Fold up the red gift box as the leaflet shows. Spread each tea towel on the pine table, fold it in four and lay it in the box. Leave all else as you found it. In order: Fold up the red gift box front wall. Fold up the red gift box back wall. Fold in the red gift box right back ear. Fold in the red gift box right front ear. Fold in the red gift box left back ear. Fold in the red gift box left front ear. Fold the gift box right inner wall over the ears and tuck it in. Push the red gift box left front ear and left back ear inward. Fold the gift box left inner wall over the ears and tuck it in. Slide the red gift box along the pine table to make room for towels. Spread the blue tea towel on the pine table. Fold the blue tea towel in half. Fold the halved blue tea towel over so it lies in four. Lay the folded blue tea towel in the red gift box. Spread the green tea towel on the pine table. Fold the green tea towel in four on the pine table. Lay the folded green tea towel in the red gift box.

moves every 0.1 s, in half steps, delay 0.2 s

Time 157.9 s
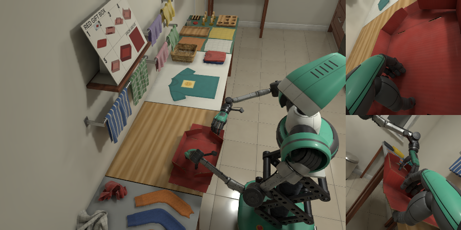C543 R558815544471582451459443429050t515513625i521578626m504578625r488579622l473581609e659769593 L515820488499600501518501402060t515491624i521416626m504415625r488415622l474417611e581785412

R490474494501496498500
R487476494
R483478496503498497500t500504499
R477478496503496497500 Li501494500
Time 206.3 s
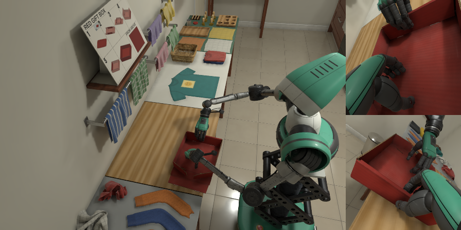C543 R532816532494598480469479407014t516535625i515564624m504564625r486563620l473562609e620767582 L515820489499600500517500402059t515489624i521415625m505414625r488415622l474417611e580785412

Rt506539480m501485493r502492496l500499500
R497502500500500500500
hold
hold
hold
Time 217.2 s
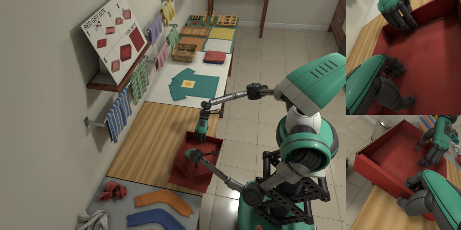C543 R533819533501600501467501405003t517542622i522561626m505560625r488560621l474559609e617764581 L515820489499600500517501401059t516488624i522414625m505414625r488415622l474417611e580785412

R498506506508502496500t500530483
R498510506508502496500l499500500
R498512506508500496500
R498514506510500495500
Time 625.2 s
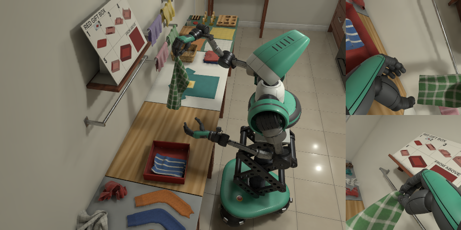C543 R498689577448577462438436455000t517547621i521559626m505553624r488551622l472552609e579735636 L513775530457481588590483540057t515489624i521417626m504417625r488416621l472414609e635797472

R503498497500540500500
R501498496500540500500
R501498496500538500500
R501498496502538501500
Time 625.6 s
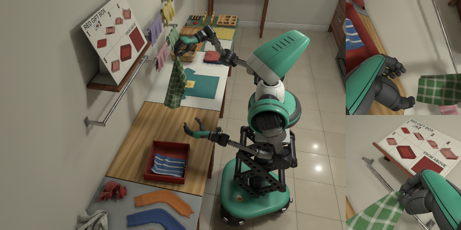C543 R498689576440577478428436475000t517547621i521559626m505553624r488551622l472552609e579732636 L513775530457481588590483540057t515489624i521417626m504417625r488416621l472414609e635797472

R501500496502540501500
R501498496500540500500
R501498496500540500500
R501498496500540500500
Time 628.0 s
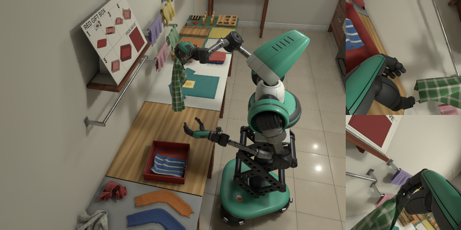C543 R498689576463577553456436563000t517547621i521559626m505553624r488551622l472552609e577687602 L513775530457481588590483540057t515489624i521417626m504417625r488416621l472414609e635798472

hold
hold
hold
hold
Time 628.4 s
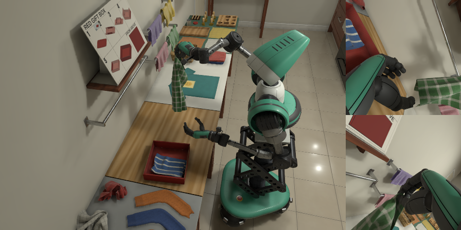C543 R498689576463577553456436563000t517547621i521559626m505553624r488551622l472552609e577687602 L513775530457481588590483540057t515489624i521417626m504417625r488416621l472414609e635798472

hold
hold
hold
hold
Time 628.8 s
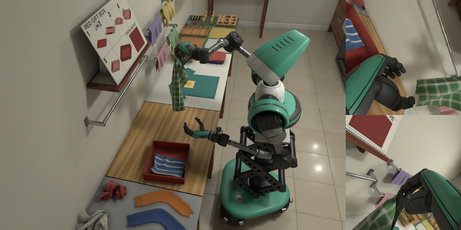C543 R498689576463577553456436563000t517547621i521559626m505553624r488551622l472552609e577687602 L513775530457481588590483540057t515489624i521417626m504417625r488416621l472414609e635797472

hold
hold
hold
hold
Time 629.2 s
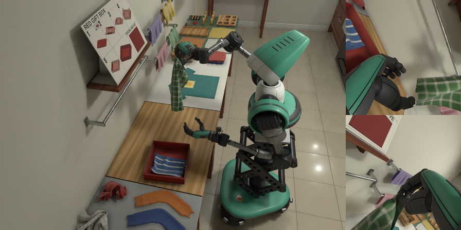C543 R498689576463577553456436563000t517547621i521559626m505553624r488551622l472552609e577687602 L513775530457481588590483540057t515489624i521417626m504417625r488416621l472414609e635797472

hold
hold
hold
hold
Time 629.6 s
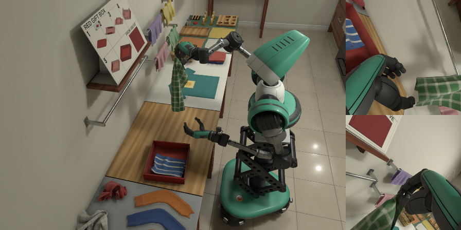C543 R498689576463577553456436563000t517547621i521559626m505553624r488551622l472552609e577687602 L513775530457481588590483540057t515489624i521417626m504417625r488416621l472414609e635797472

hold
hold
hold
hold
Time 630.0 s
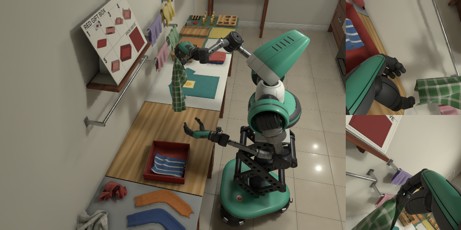C543 R498689576463577553456436563000t517547621i521559626m505553624r488551622l472552609e577687602 L513775530457481588590483540057t515489624i521417626m504417625r488416621l472414609e635797472

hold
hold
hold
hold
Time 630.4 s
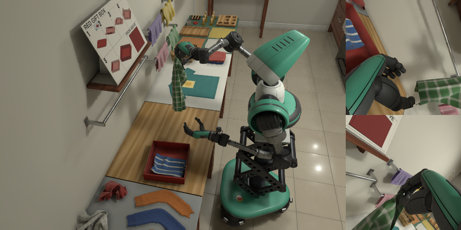C543 R498689576463577553456436563000t517547621i521559626m505553624r488551622l472552609e577687602 L513775530457481588590483540057t515489624i521417626m504417625r488416621l472414609e635797472

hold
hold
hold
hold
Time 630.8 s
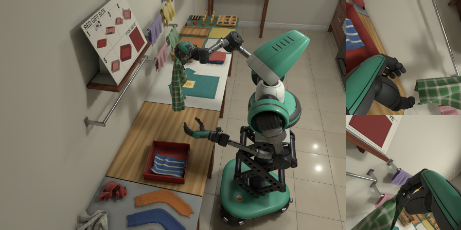C543 R498689576463577553456436563000t517547621i521559626m505553624r488551622l472552609e577687602 L513775530457481588590483540057t515489624i521417626m504417625r488416621l472414609e635797472

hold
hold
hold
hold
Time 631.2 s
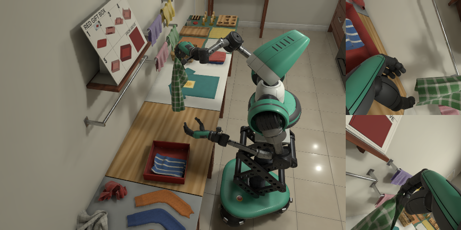C543 R498689576463577553456436563000t517547621i521559626m505553624r488551622l472552609e577687602 L513775530457481588590483540057t515489624i521417626m504417625r488416621l472414609e635797472

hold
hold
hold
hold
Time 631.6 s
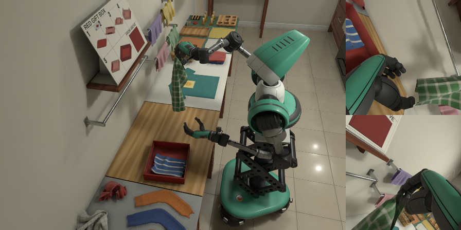C543 R498689576463577553456436563000t517547621i521559626m505553624r488551622l472552609e577687602 L513775530457481588590483540057t515489624i521417626m504417625r488416621l472414609e635797472

R503488500502496504500e510488506
R503476503506488508500e521478515
R506462505509480511500e532474530
R508456506512474513500e535478540
R508448506513472516500e535484545
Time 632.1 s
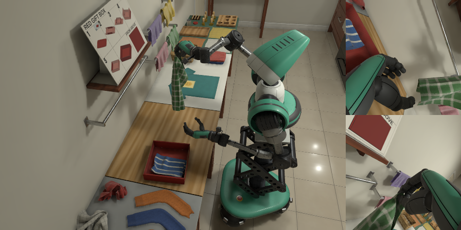C543 R498686576457573553455432558000t517547621i521559626m505553624r488551622l472552609e581683605 L513775530457480588590483540057t515489624i521417626m504417625r488416621l472414609e635797472

R505448507514472517500e534490547
R505448507514470517500e533494548
R505448507513470516500
R505448507513472516500
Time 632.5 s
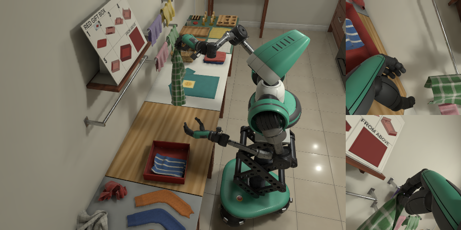C543 R498675577439562549453422541000t517547621i521559626m505553624r488551622l472552609e588680615 L513775530457481588590483540057t515489624i521417626m504417625r488416621l472414609e635797472

R505450507513472516500
R505460504511478512500
R505474504508486509500
R502486501503492505500
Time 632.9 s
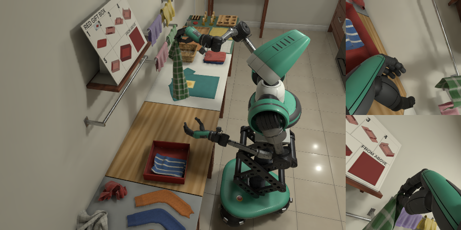C543 R499664578423550540456414524000t517547621i521559626m505553624r488551622l472552609e593681624 L513775530457481588590483540057t515489624i521417626m504417625r488416621l472414609e635797472

hold
hold
hold
hold
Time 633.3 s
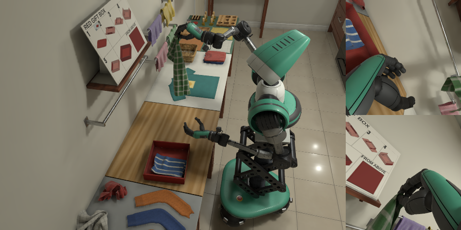C543 R499661578420547537457412520000t517547621i521559626m505553624r488551622l472552609e594682626 L513775530457481588590483540057t515489624i521417626m504417625r488416621l472414609e635797472

hold
hold
hold
hold
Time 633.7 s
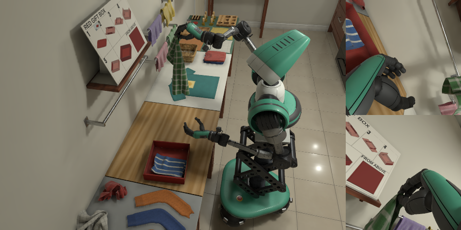C543 R499661578420547537457412520000t517547621i521559626m505553624r488551622l472552609e594682626 L513775530457481588590483540057t515489624i521417626m504417625r488416621l472414609e635797472

hold
hold
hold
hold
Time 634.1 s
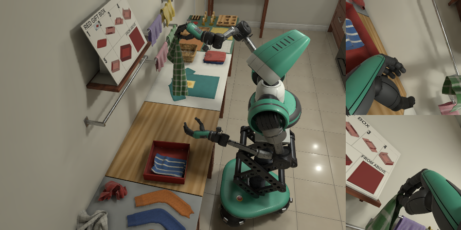C543 R499661578420547537457412520000t517547621i521559626m505553624r488551622l472552609e594682626 L513775530457481588590483540057t515489624i521417626m504417625r488416621l472414609e635797472

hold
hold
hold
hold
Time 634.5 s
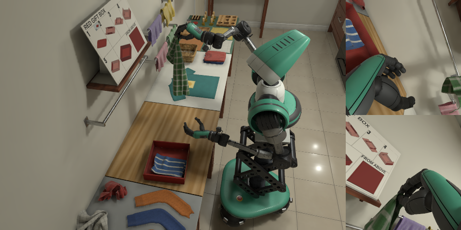C543 R499661578420547537457412520000t517547621i521559626m505553624r488551622l472552609e594682626 L513775530457481588590483540057t515489624i521417626m504417625r488416621l472414609e635797472

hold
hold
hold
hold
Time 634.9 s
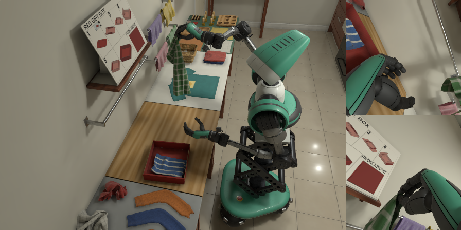C543 R499661578420547537457412520000t517547621i521559626m505553624r488551622l472552609e594682626 L513775530457481588590483540057t515489624i521417626m504417625r488416621l472414609e635797472

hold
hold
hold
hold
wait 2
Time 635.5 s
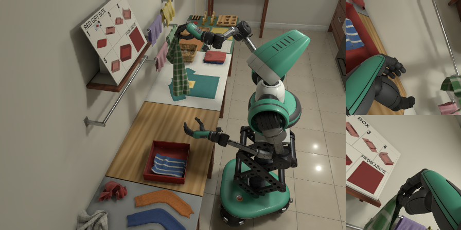C543 R499661578420547537457412520000t517547621i521559626m505553624r488551622l472552609e594682626 L513775530457481588590483540057t515489624i521417626m504417625r488416621l472414609e635797472

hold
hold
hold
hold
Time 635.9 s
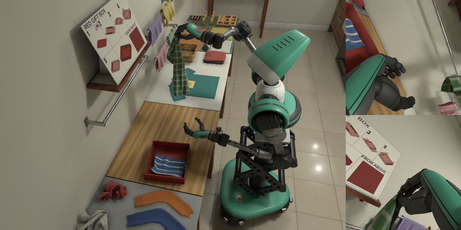C543 R499661578420547537457412520000t517547621i521559626m505553624r488551622l472552609e594682626 L513775530457481588590483540057t515489624i521417626m504417625r488416621l472414609e635797472

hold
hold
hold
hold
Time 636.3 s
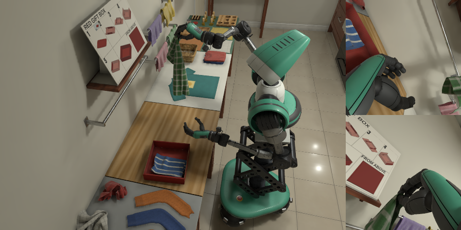C543 R499661578420547537457412520000t517547621i521559626m505553624r488551622l472552609e594682626 L513775530457481588590483540057t515489624i521417626m504417625r488416621l472414609e635797472

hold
L502500504503500503500t500495500i500504500m500505500r500505500l500505500
L502500510508502506500
L503500518511502509500i500504500
L505500522512502510500t500496500r500502500
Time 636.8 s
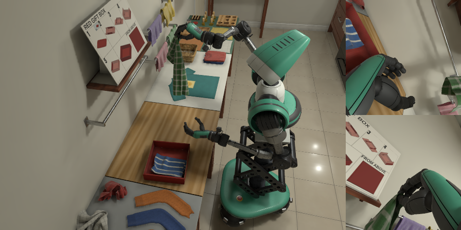C543 R499661578420547537457412520000t517547621i521559626m505553624r488551622l472552609e594682626 L513775531458477588591484539051t515486624i521420626m504420625r488420621l472418609e634797470

L507500529511502512500t501487498i500507499m500504499
L507500532512502513500t500498500i500502500m500501500
L507498535514502512500t500503500i501500500
L509498536514502512500i500497500
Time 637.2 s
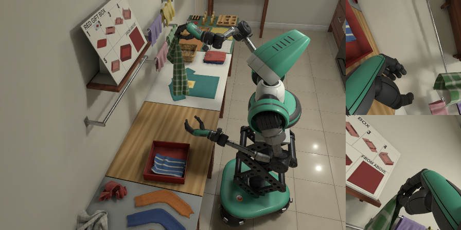C543 R499661578420547537457412520000t517547621i521559626m505553624r488551622l472552609e594682626 L514774537462466586592489537038t516477624i521425625m504424625r488422621l472419609e629798465

L509496539515502513500m500499500
L508494543514502514500
L507490548512504513500
L506486549514504512500
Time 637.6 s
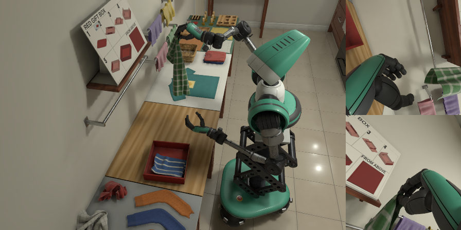C543 R499661578420547537457412520000t517547621i521559626m505553624r488551622l472552609e594682626 L516773545466454582594494535047t515484624i521422625m504422625r488422621l472419609e622800465

L505484546514502512500
L506484542512502510500
L504488535509502508500
L502490525506502505500
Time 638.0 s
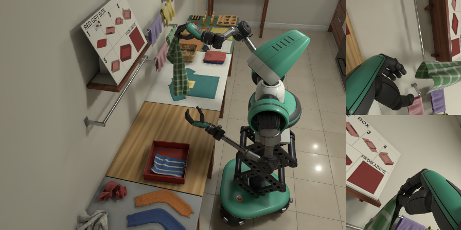C543 R499661578420547537457412520000t517547621i521559626m505553624r488551622l472552609e594682626 L518770554472444578594499533047t515484624i521422625m504422625r488422621l472419609e614802470

L501494514
hold
hold
hold
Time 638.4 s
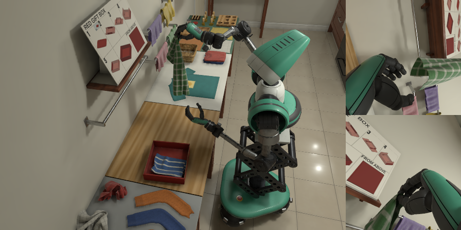C543 R499661578420547537457412520000t517547621i521559626m505553624r488551622l472552609e594682626 L518768558474441577595500532047t515484624i521422625m504422625r488422621l472419609e612803472

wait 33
L498494506
L494488513
L492480522
L490476528
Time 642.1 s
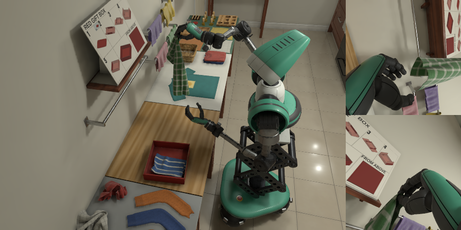C543 R499661578420547537457412520000t517547621i521559626m505553624r488551622l472552609e594682626 L517767559474441577595500532047t515484624i521422625m504422625r488422621l472419609e612803473

L488472529
L488472529
L488472529
L488472529e489500535
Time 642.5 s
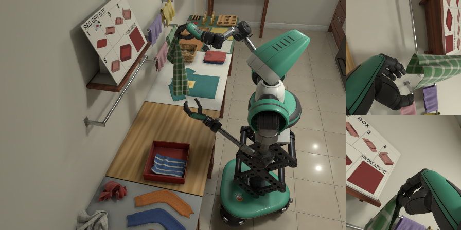C543 R499661578420547537457412520000t517547621i521559626m505553624r488551622l472552609e594682626 L515762565474441577595500532047t515484624i521422625m504422625r488422621l472419609e610804481

L488472529e484500531
L488472529e483500530
L488472529e483498530
L490472528e483496530
